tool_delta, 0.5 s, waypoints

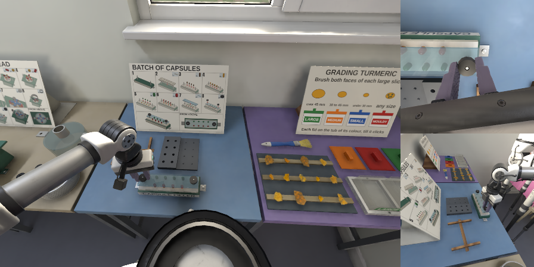R -199 532 260, 0 100 1, -98 0 -19, 25. Base. Camera 604, 0 76 65, 100 0 0

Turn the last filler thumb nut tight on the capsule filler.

R501501500500501634489 B500500500
